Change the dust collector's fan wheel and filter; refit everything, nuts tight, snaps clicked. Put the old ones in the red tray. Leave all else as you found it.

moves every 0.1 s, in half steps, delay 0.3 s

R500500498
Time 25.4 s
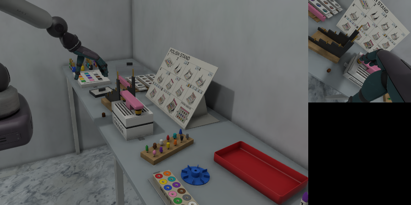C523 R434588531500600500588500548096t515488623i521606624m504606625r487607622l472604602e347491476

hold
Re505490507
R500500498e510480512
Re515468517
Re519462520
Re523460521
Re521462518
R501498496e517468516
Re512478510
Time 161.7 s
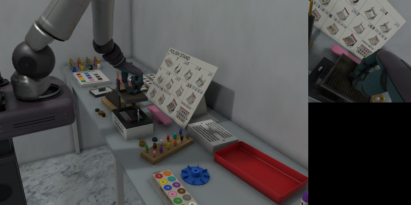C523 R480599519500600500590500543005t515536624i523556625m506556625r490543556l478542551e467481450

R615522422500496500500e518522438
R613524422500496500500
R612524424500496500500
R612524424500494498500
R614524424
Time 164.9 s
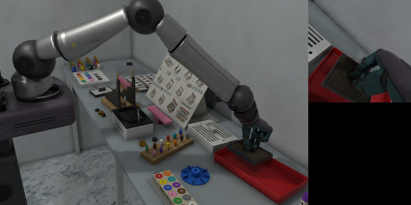C523 R583624453500600500583500556005t515536624i523556625m506556625r490543556l478542551e494517440

R488514510
R482530519
R480552521
R488560512
R493556503
R498544500
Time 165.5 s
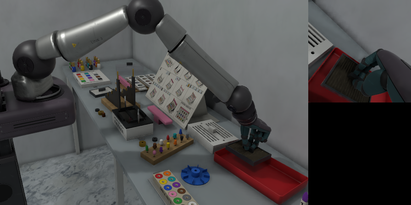C523 R582626454500600500583500556005t515536624i523556625m506556625r490543556l478542551e494517440

R498526500
hold
hold
hold
Rt500513496i499494498m500494498
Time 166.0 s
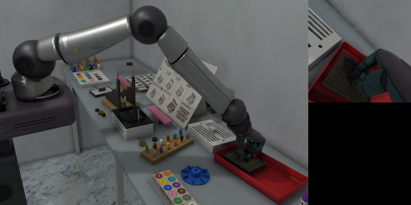C523 R581637455500600500583500556005t515536624i523556625m506556625r490543556l478542551e496523438

Rt500504499i500498499m500498499
Rt500499500i500501500m500501500
Rt500497500i500503500m500503500
Rt500495500i500505500m500505500
Rt500491500i500509500m500511500r500500503l501498502
Rt500494500m500508500r500499504l500499503
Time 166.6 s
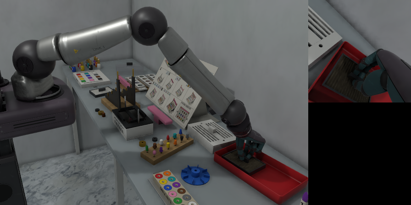C523 R581637455500600500583500556007t515535624i523557625m506557626r490543556l478542551e496524438

Rt500497500r500498507l501498506
Rr500499504l500499505
Rr500501504l500499502
Rr500500502l500500502
Rr500500502
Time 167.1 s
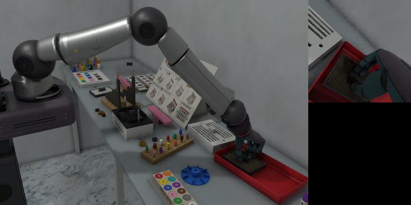C523 R581637455500600500583500556024t515527624i523566625m506567626r490542560l478540554e496524438

hold
Rr500499501l500500501
Rr500499501l500500501
hold
Rr500500501
R498486500
R498464500
R489440506t500498500i500502500m500502500
R470420519500502500500
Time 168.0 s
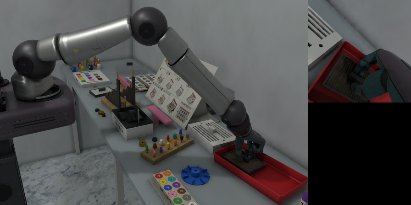C523 R581637455500600500583500556024t515527624i523567625m506567626r490540565l478539559e496524438

R442422536e462408519
R414438555500504500500
R394456565500504502500
R382468571500506502500
R380472573
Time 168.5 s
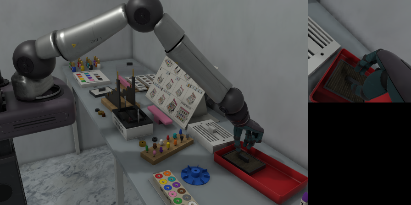C523 R577626458501600500583500556028t515525624i523568625m507568626r490541566l478540559e492513440

R380474575500504500500
R380476573500504500500
R380474573500504500500
R380472573502504502500e473494430
R380472575502504500500e477496449
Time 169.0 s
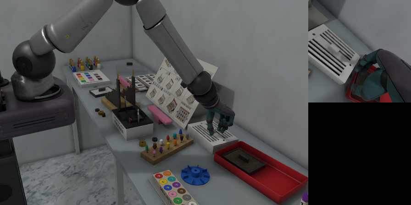C523 R555619472500600500585500553028t515525624i523569625m507569626r490541566l478540559e482497436

R380472575500504500500e483494470
R382474575500506500500e489492492
R382472575e494488509
R382474575500504500500e497484524
R380474575500504500500e499482536
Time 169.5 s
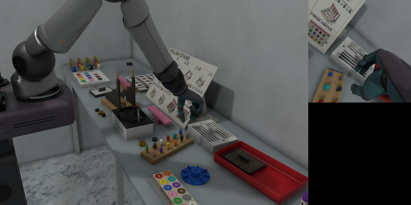C523 R531614487500600500587500550028t515525624i523569625m507569626r490541566l478540559e476495422

R380474573500504500500e503484549
R380480573500506502500e509488559
R380488573e519498571
R382502573500504500500e533514584
R382520573500504500500e546534598
